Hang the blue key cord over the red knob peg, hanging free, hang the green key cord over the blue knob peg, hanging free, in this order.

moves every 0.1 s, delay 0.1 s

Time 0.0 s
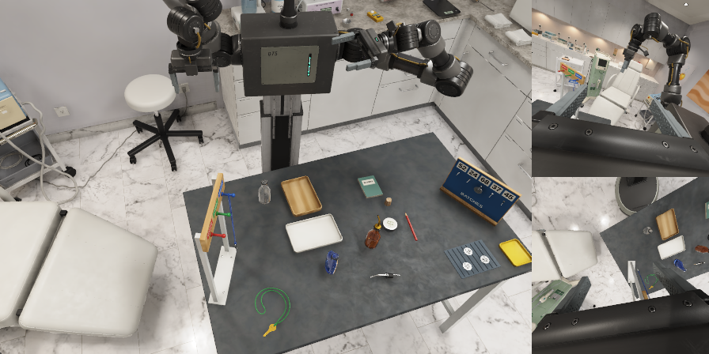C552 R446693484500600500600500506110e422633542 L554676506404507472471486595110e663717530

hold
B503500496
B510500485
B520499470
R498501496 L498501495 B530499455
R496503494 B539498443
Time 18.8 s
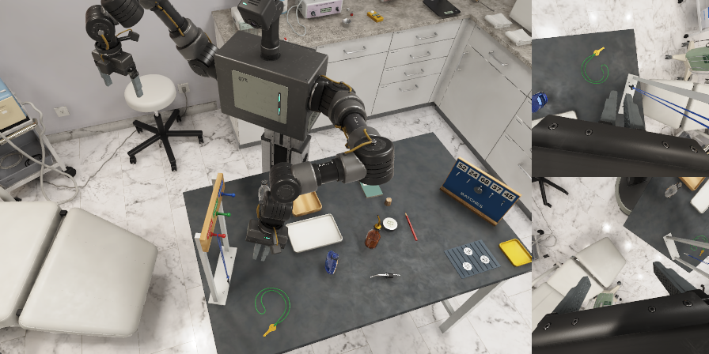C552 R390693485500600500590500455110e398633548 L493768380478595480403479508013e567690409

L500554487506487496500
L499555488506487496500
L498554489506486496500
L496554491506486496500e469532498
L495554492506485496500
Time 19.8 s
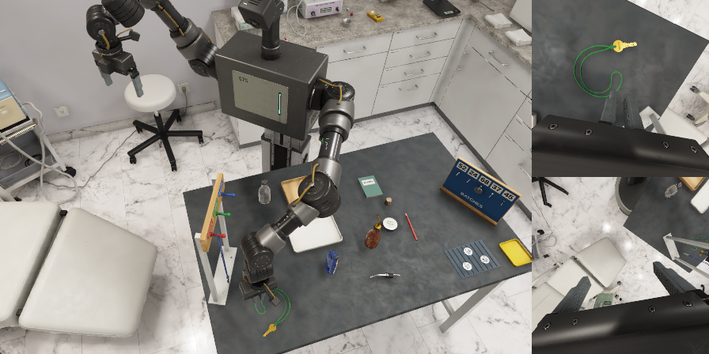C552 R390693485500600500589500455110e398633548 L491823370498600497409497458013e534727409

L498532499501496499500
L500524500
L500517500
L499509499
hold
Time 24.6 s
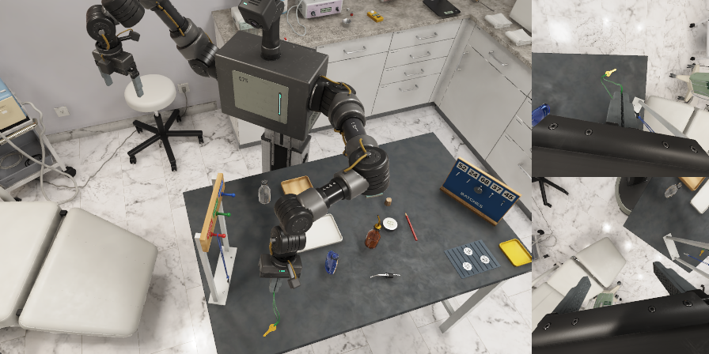C552 R390693485500600500590500455110e398633548 L504768359482595475402480497001e569692409

L498442510494510503500
L495444518494510503500e516466515
L493449527493511503500e517465517
L490459538493511503500e518472516
L487469546493511503500
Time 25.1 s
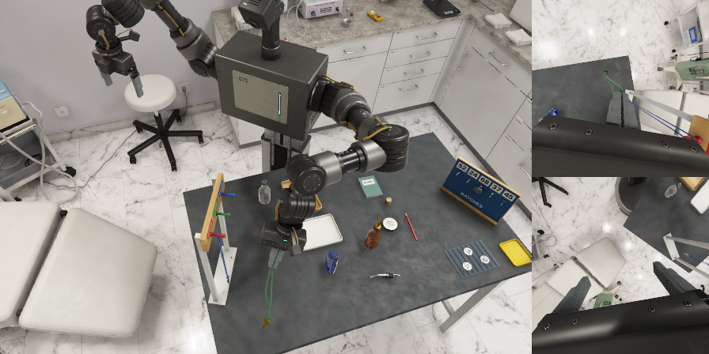C552 R390693485500600500590500455110e398633548 L503743366473591469404476515001e576679415

L486482550494510503500
L486489550495510503500
L486496550496509502500
L486498548496508502500
L486500548496508502500e496489505
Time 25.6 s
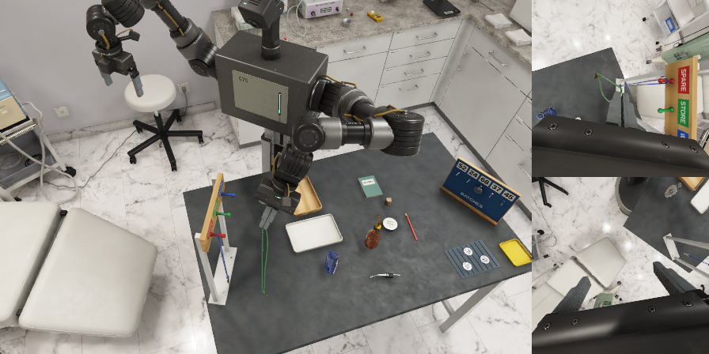C552 R390693485500600500589500455110e398633548 L496733390463586465409474534001e582673419

L486499547496507502500
L487499541497506502500
L487499534498505501500
L487500523499504501500
L487501514499503501500
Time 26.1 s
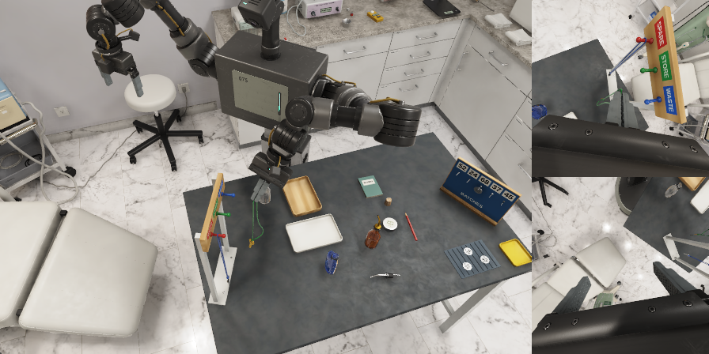C552 R390693485500600500590500455110e398633548 L490732411456582464415474545001e578668421

L486501508
L486501504
L487501503
L490500502
L494500501
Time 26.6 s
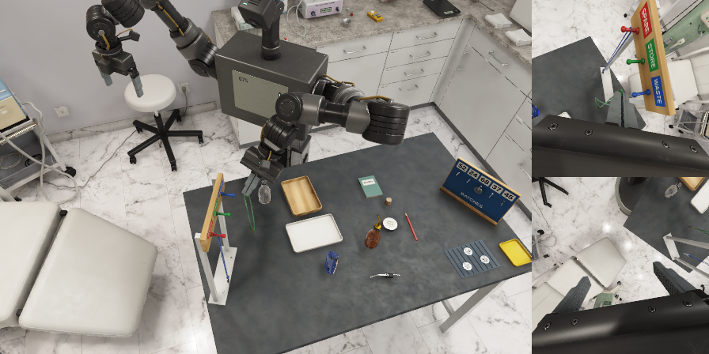C552 R390693485500600500590500455110e398633548 L483733416455582464416474548001e571666421

hold
hold
hold
hold
hold
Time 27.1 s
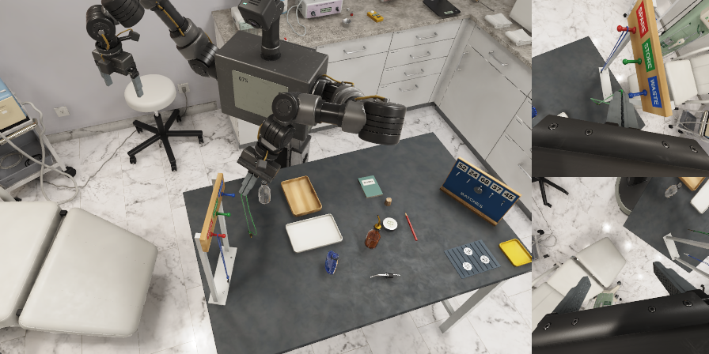C552 R390693485500600500590500455110e398633548 L482733416455582464416474548001e569666421

hold
hold
hold
hold
hold
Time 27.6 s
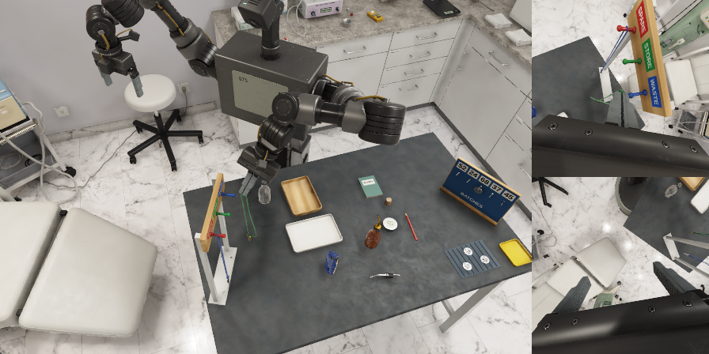C552 R390693485500600500590500455110e398633548 L481733416455582464416474548001e569666421

hold
hold
hold
hold
hold
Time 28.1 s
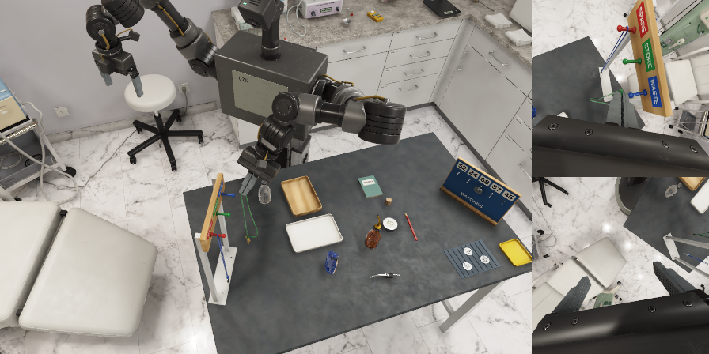C552 R390693485500600500590500455110e398633548 L482733416455582464416474548001e569666421

hold
hold
hold
hold
hold
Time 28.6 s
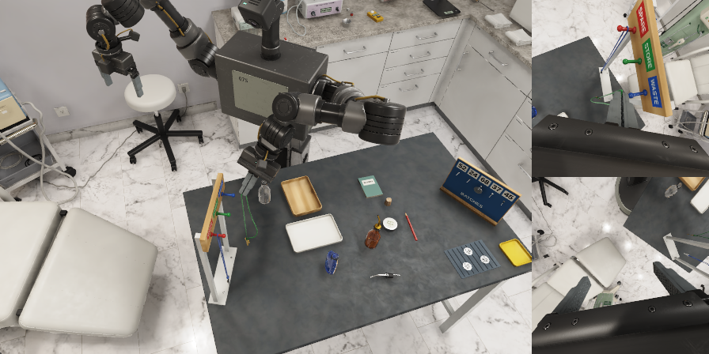C552 R390693485500600500590500455110e398633548 L482733416455582464416474548001e569666421

hold
hold
hold
hold
hold
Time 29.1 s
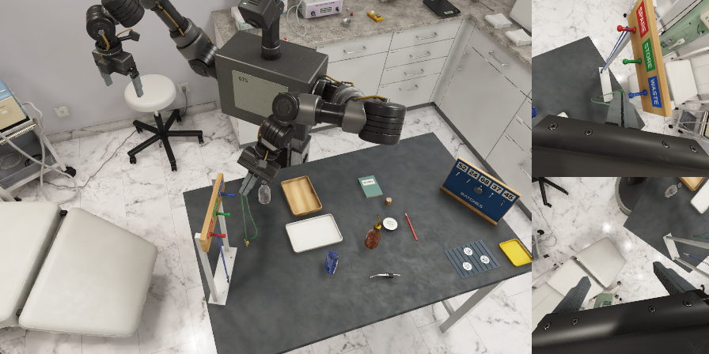C552 R390693485500600500590500455110e398633548 L482733416455582464416474548001e569666421

hold
hold
hold
hold
hold
